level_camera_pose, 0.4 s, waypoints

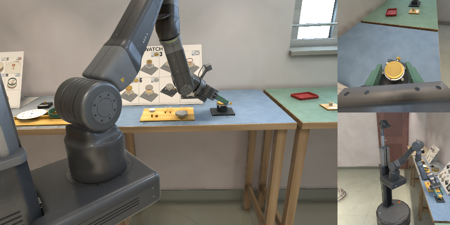R 215 343 1023, 78 56 28, 34 0 -94, 56. Base. Camera 403, -2 36 93, 100 4 0
R554586506578556528534500406056 B500500500

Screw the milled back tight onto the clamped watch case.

R552582506576559528536499407068
